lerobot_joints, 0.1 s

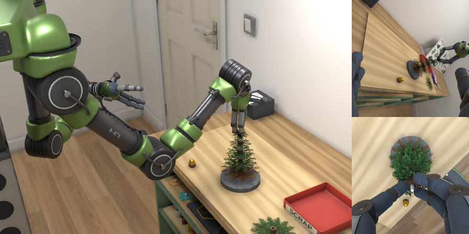R joints -7 32 96 23 -94 150, 652 -107 217, 0 0 -100, -71 -71 1, 8, tips 0 -12 145, 12 13 146, -12 12 146. L joints 49 -12 113 113 -102 67, 448 288 222, 81 -54 -22, -19 -61 77, 126, tips 0 75 145, 12 -74 147, -12 -74 147. Torso joints 621. Base. Camera -57 -1266 1005, 34 81 -48, 91 -41 -6
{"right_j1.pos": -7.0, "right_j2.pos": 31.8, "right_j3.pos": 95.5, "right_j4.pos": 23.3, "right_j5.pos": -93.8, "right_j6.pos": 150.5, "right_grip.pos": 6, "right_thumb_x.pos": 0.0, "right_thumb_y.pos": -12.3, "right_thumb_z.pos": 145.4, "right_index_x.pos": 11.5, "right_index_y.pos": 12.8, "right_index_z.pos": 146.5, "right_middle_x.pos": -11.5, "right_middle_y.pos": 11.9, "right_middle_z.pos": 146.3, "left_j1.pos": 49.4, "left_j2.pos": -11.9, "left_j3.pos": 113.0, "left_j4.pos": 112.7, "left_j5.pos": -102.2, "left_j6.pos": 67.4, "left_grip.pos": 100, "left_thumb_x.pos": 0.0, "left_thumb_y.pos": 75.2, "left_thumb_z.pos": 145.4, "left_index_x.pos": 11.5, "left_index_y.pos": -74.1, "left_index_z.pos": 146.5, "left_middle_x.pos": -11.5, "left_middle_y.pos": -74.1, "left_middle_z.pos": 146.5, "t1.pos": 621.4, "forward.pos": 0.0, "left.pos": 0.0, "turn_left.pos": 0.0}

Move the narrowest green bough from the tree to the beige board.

{"right_j1.pos": -6.9, "right_j2.pos": 34.2, "right_j3.pos": 97.0, "right_j4.pos": 23.5, "right_j5.pos": -97.2, "right_j6.pos": 151.9, "right_grip.pos": 0, "right_thumb_x.pos": 0.0, "right_thumb_y.pos": -7.6, "right_thumb_z.pos": 144.0, "right_index_x.pos": 11.5, "right_index_y.pos": 8.6, "right_index_z.pos": 144.9, "right_middle_x.pos": -11.5, "right_middle_y.pos": 8.2, "right_middle_z.pos": 144.6, "left_j1.pos": 49.4, "left_j2.pos": -11.9, "left_j3.pos": 113.0, "left_j4.pos": 112.7, "left_j5.pos": -102.3, "left_j6.pos": 67.4, "left_grip.pos": 100, "left_thumb_x.pos": 0.0, "left_thumb_y.pos": 75.2, "left_thumb_z.pos": 145.4, "left_index_x.pos": 11.5, "left_index_y.pos": -74.1, "left_index_z.pos": 146.5, "left_middle_x.pos": -11.5, "left_middle_y.pos": -74.1, "left_middle_z.pos": 146.5, "t1.pos": 621.4, "forward.pos": 0.1, "left.pos": 0.0, "turn_left.pos": 0.0}
